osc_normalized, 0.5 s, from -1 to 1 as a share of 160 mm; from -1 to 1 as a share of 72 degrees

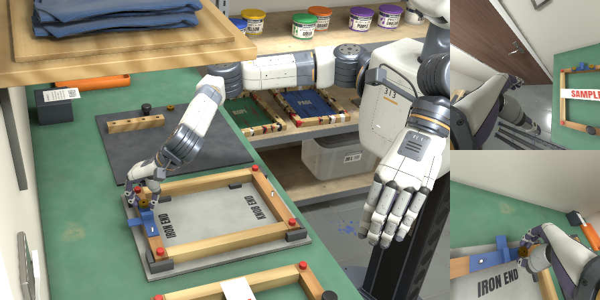R 667 -344 66, 0 0 -100, 52 -85 0, 26, tips 15 26 124, 24 66 125, 6 68 125, -10 41 58, -22 41 52. L 611 254 412, 0 0 -100, -97 -24 0, 96, tips 15 12 123, 21 -106 124, 4 -106 125, -13 -107 122, -28 -104 102. Base. Camera 1209 550 924, -56 -62 -56, -76 65 5

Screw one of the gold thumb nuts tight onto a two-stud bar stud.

[-0.003, -0.003, 0.003, 0.003, -0.001, 0.487, 0.41, 0.000, 0.000, 0.000, 0.000, 0.000, 0.000, 0.000, 0.006, 0.000, 0.000, -0.005, 0.020, 0.002, -0.013, 0.037, 0.000, 0.000, 0.000, 0.000, 0.000, 0.000, -1.00, 0.000, 0.000, 0.000, 0.000, 0.000, 0.000, 0.000, 0.000, 0.000, 0.000, 0.000, 0.000, 0.000, 0.000, 0.000, 0.000, 0.000, 0.000]
